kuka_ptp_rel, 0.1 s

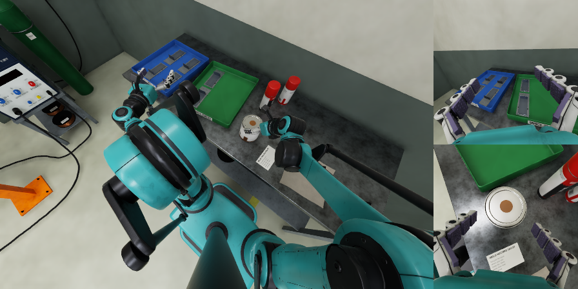R joints -30 12 137 17 61 147, 451 138 143, 29 46 -84, 85 -53 1, 116. L joints 85 -7 137 85 59 98, 286 567 339, 90 43 -7, 44 -89 11, 116. Torso joints 152. Camera 19 40 786, 33 27 -91, 63 -77 0

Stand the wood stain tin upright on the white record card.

; hold
